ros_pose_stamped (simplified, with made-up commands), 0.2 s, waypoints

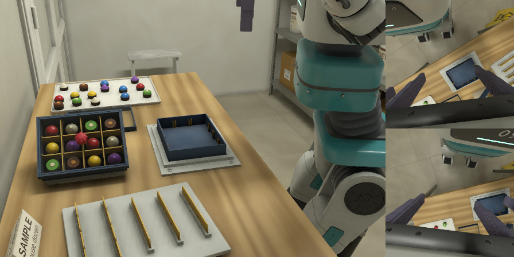R 294 -82 308, 0 0 -100, 0 100 0, 128. L 272 139 295, 0 0 -100, 0 100 0, 128. Base. Camera 249 1056 475, 14 -88 -45, -99 -16 0
right_pose: {position: {x: 0.2935, y: -0.0823, z: 0.3081}, orientation: {x: 0.000, y: -1.000, z: 0.000, w: 0.000}}
right_gripper: {position: 0.1280}
left_pose: {position: {x: 0.2716, y: 0.1387, z: 0.2953}, orientation: {x: -0.001, y: 1.000, z: -0.001, w: 0.000}}
left_gripper: {position: 0.1280}
base: {forward: 0.0000, left: 0.0000, turn_left: 0.000}

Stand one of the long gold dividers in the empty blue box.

right_pose: {position: {x: 0.2936, y: -0.0819, z: 0.3081}, orientation: {x: 0.000, y: -1.000, z: 0.000, w: 0.000}}
left_pose: {position: {x: 0.2718, y: 0.1390, z: 0.2952}, orientation: {x: -0.001, y: 1.000, z: -0.001, w: 0.000}}
base: {forward: 0.0249, left: 0.0016, turn_left: 0.115}
